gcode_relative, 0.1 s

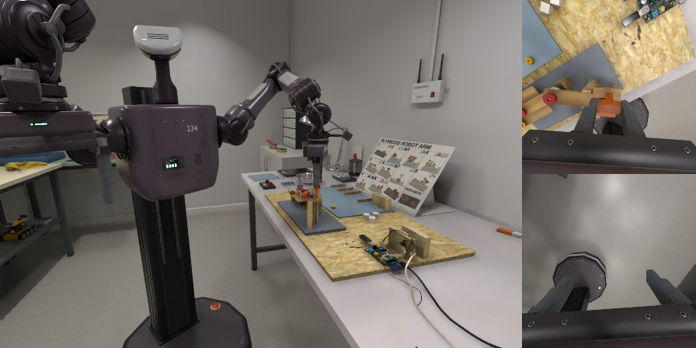R 425 -323 298, 0 0 -100, 0 -100 0, 110. L 378 337 193, 0 0 -100, 43 -90 0, 33. Base. Camera 847 -339 410, -72 66 -23, 68 73 -3

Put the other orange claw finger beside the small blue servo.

T2 G91 G1 X-0.1 Y0.4 Z-1.6 A0.0 B0.0 C0.0 S0.0
